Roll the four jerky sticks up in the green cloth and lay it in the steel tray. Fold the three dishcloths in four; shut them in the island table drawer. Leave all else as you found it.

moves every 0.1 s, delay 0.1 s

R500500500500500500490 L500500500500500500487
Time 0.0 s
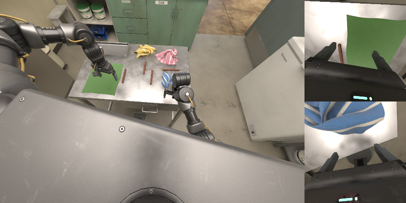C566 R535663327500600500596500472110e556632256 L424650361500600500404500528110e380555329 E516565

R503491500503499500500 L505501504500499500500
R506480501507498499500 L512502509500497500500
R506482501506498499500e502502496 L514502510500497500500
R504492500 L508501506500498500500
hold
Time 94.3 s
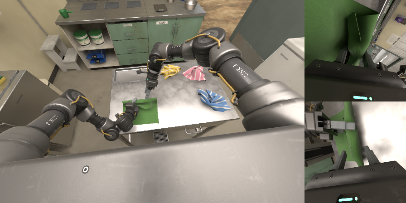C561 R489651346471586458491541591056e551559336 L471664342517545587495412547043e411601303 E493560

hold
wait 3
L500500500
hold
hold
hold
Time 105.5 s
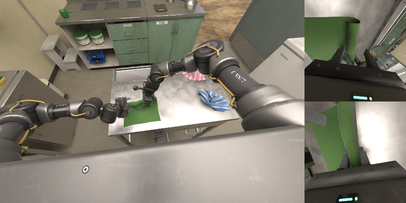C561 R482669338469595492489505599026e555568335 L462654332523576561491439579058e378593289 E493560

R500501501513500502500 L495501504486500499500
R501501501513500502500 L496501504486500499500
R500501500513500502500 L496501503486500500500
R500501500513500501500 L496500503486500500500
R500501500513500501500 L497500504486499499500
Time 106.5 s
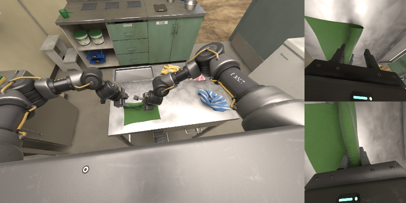C561 R483669339464587534490461591026e557571334 L459654336525595520489482598058e385578303 E493560

L499500502489500500500
R499500500500500500516 L500500502489500501500
L500500502488500501500
R501500499499500500503 L501500502488500500500e514491511
R503498499497500501500 L501500502489500500500
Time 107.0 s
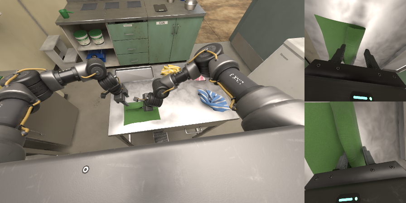C561 R482669339464586535490459591044e557571335 L458654337525597500489502599058e391575308 E493560

R505494498494499501503 L503500502490500501503e516488512
R509487497493499502500 L505502501491500501500
R514481497492499502500 L508501502491500501504e521490512
R518478496492499502500 L510502501491501501500e525493512
R519477497493499501500 L511502502492501501500e525493511
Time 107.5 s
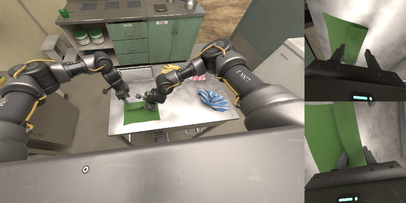C561 R487663338461589525490469594048e566564336 L461655338524596483489520597062e401570314 E493560

R513484497495499501500 L508502501494500500500e517496507
R505493499498500500503
hold
hold
hold
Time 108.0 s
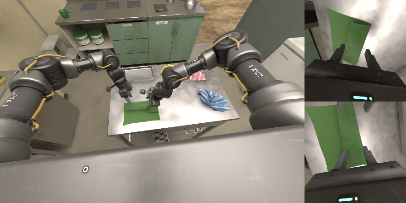C561 R491658337460590520490474596051e570561336 L463655338524594477489526596062e405569316 E493560

hold
hold
hold
hold
L499500500
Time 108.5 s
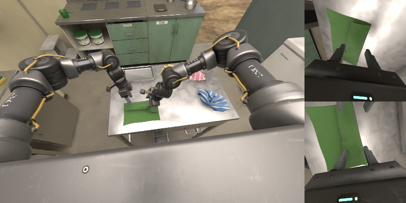C561 R491658337461590520490474596051e570561336 L463655338523594477489526596062e405569316 E493560

hold
hold
R518498500505499502503 L510504498504500498510
R534497500511499505506 L520508495508499496520
R537497498515499506500 L524510494509499495500
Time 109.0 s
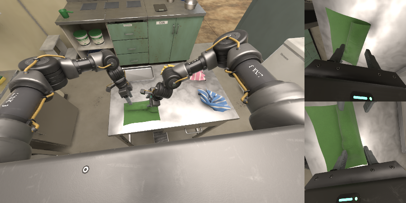C561 R496657337459588524489469595056e580562335 L466656338525595480490523597062e405571314 E493560

R529498496515499506500 L523508495509499496500
R519498496514498505500e544529480 L520508498508500496500
R511499496513498504500 L516509499507500497500
R506500495512499504500 L513508501506500498500
R505500494511499504500 L513508500505499498500
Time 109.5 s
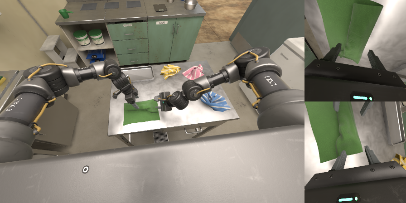C561 R507656335451576543491446584057e599575326 L476661336531595494490510599082e404577313 E493560

R504500494511499504500 L512508500505499498500
R502500494512498503500 L510508501505500498500
R501500493514499503500 L507510501
R500500493515500503500 L504512501
R501500493515500502500e499545470 L504514501
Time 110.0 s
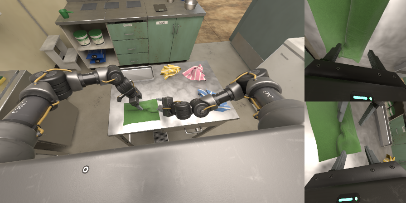C561 R508657331446563556492430571057e606594313 L481665337534594500490503599082e405581311 E493560

R501500494516500502500e494541472 L504514500
R500500495516500502500 L502512500
R500499497515501502500 L501508500
R500499499510501501500
R499499500505500501500
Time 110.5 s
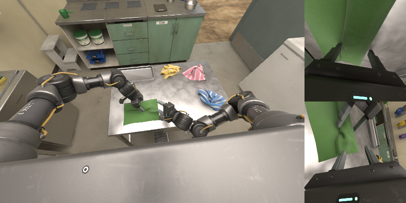C561 R509657329445546570495415552057e603610301 L482671337534594500490503599082e407584311 E493560

hold
L500500500500500500496
hold
hold
L500500500500500500496
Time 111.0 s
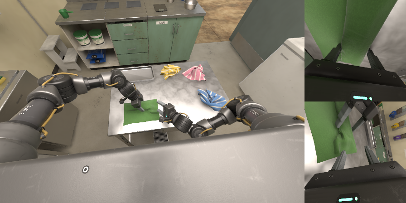C561 R509657329445544571495414550057e603610301 L482671337534594500490503599078e407584311 E493560

hold
L500500500500500500496
hold
L500500500500500500496
hold
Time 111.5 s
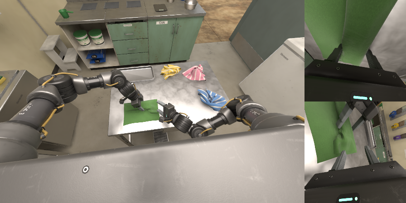C561 R508657329445544571495414550057e603610301 L482671337534594500490503599066e407584311 E493560

L500500500500500500496
hold
L500500500500500500496
hold
L500500499500500500496
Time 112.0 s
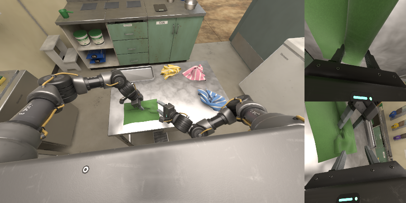C561 R508656329445544571495414550057e603610301 L482671337534594500490503599058e407584311 E493560

hold
L500500500500500500496
hold
L500499500500500500496
hold
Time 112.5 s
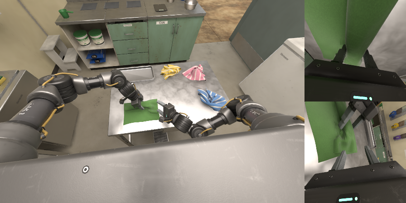C561 R508656329445544571495414550057e603610301 L482671337534594500490503599048e407584311 E493560

L500500500500500500496
L500501500
L500501500500500500496
hold
L500500499500500500496
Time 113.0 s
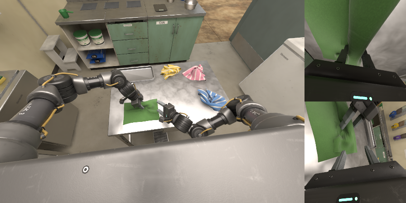C561 R509656329445544571495414550057e603610301 L482671337534594500490503599039e407585311 E493560

hold
L500500500500500500496
hold
L500501500500500500496
hold
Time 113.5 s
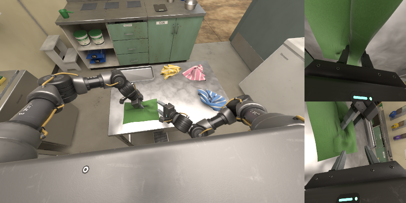C561 R508656329445544571495413550057e603610301 L482671337534594500490503599033e407584311 E493560

R500500500 L499501500500500500496
hold
hold
L500501501
hold
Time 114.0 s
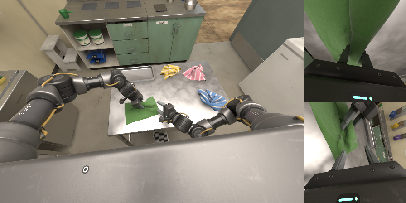C561 R509656329445544571495414550057e603610301 L482671337534594500490503599032e407584311 E493560

hold
L500501500
hold
L500499500502500500500
L500495501505500500500
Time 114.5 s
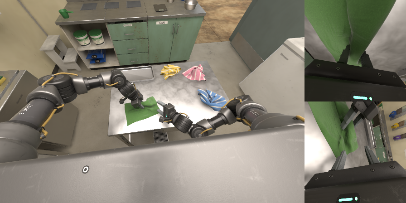C561 R509656329445544571495414550057e603610301 L482671337534594500490503599032e407584311 E493560

L500492502507499501500
L500490502507499501500
L500491502508500501500
L499491503511500501500
L499492503513500501500
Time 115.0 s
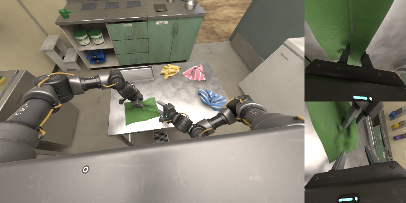C561 R509656329445544571495414550057e603610301 L482667338533594512489491599032e403583310 E493560

L499493503513500501500e492498497
L500494503513500501500
L500494503513500501500
L500496502513500502500
L499496503513500502500
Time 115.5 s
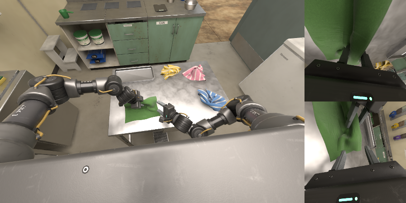C561 R509657329445544571495414550057e603610301 L482664339531589534490468594032e400585308 E493560

L499497503513500501500
L499498503513500501500
L500498502513500501500
L501497502513500501500
L500497503513500502500e497504497
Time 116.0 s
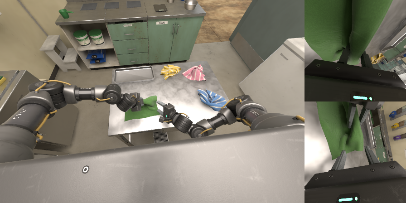C561 R509657329445544571495414550057e603610301 L482663341529580553491447585032e397589304 E493560

L500497503513500502500
L500497502513500501500
L500498502513500501500
L500498502513500501500
L500498503514500501500e520497510
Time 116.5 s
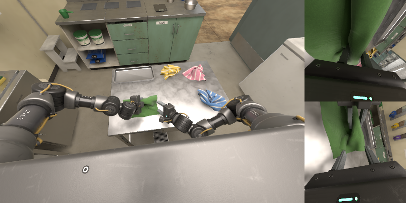C561 R509657329445544571495414550057e603610301 L482662342527567569493430571032e399588306 E493560

L500498503514500501500e526503509
L500498503513500501500e531508507
L500498503513499501500e534513504
L500498503514499501500e531523496
L499498502511499501500e521524491
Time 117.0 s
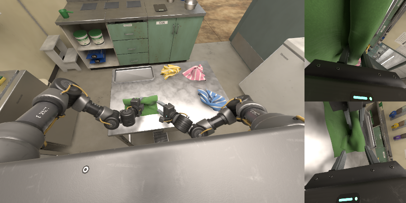C561 R509657329445544571495414550057e603610301 L482662343526551582495416553032e413593308 E493560

hold
L500499500502500500500
hold
L500500500
hold
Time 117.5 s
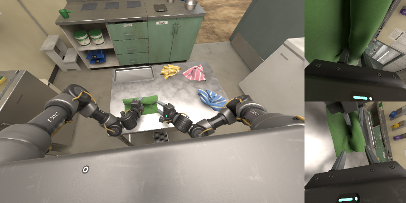C561 R509657329445544571495414550057e603610301 L481662343525544586495412547032e415597306 E493560

hold
hold
R484499506501500500503
R469499513502500500506
R464499516502501499500e467506513
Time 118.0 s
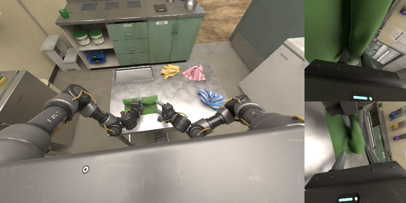C561 R502657332445543571495413549063e598612303 L481661343525544586495412547032e415597306 E493560

R470500516502501499500e471503512
R476502517502500500500e478499512
R482505518
R486508517
R488510517
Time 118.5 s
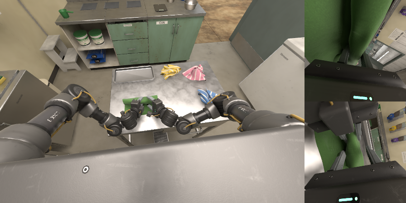C561 R491658340445541573495412547063e587611308 L481661343525544586495412547032e415597306 E493560

R490510514
R493508509
R497504504
hold
hold
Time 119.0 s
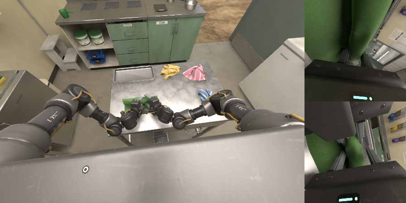C561 R488661345445541573495412547063e585611309 L481661343525544586495412547032e415597306 E493560

R500500500500500500496
hold
hold
R500500499500500500496
hold
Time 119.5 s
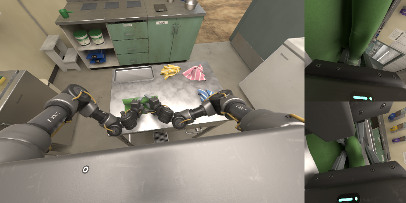C561 R488662345445541573495412547054e585611309 L481661343525544586495412547032e415597306 E493560

R500500499500500500496
hold
R500500500500500500496
hold
R500500500500500500496
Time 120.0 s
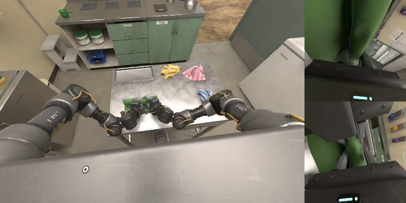C561 R488662345445542573495412547046e585611309 L481661343525544586495412547032e415597306 E493560

hold
R500499500500500500496
hold
R500500500500500500496
hold
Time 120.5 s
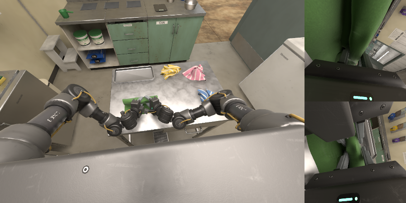C561 R488661345445541573495412547035e585611309 L481661343525544586495412547032e415597306 E493560

R500500499500500500496
hold
R500500500500500500496
R500500500
L500500500501500500496
